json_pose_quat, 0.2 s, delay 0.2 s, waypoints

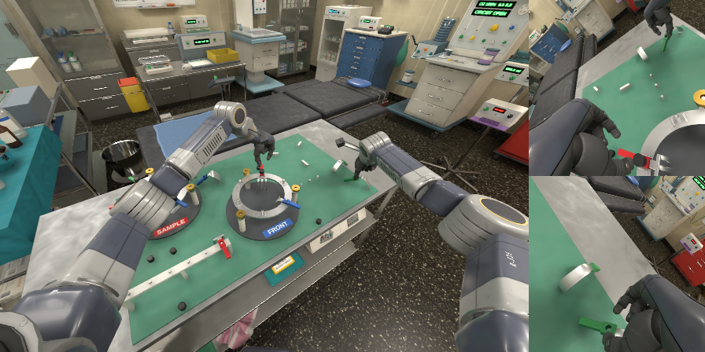R 731 -335 59, -1 0 -100, 88 -48 0, 16, tips 15 25 124, 15 69 125, 7 43 74, -10 40 66, -21 39 60. L 687 37 152, 0 1 -100, -74 68 1, 17, tips 17 -24 126, 15 -69 125, 7 -43 74, -10 -40 66, -21 -39 59. Base. Camera 122 3 605, 73 4 -69, 6 -100 0
{"right": {"position": [0.731, -0.335, 0.059], "rotation": [0.001, -0.861, -0.509, 0.003], "gripper": 0.016, "thumb": [0.015, 0.025, 0.124], "index": [0.015, 0.069, 0.125], "middle": [0.007, 0.043, 0.074], "ring": [-0.010, 0.040, 0.066], "little": [-0.021, 0.039, 0.060]}, "left": {"position": [0.687, 0.037, 0.152], "rotation": [0.001, -0.401, 0.916, 0.004], "gripper": 0.017, "thumb": [0.017, -0.024, 0.126], "index": [0.015, -0.069, 0.125], "middle": [0.007, -0.043, 0.074], "ring": [-0.010, -0.040, 0.066], "little": [-0.021, -0.039, 0.059]}, "base": [0.000, 0.000, 0.000]}

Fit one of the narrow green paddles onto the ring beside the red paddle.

{"right": {"position": [0.729, -0.335, 0.047], "rotation": [-0.002, -0.860, -0.511, 0.002], "gripper": 0.000, "thumb": [0.015, 0.037, 0.123], "index": [0.016, 0.056, 0.123], "middle": [0.007, 0.044, 0.074], "little": [-0.021, 0.040, 0.059]}, "left": {"position": [0.602, 0.112, 0.142], "rotation": [0.001, -0.398, 0.917, 0.003], "thumb": [0.016, -0.024, 0.125], "middle": [0.006, -0.044, 0.073]}, "base": [0.000, 0.000, 0.001]}
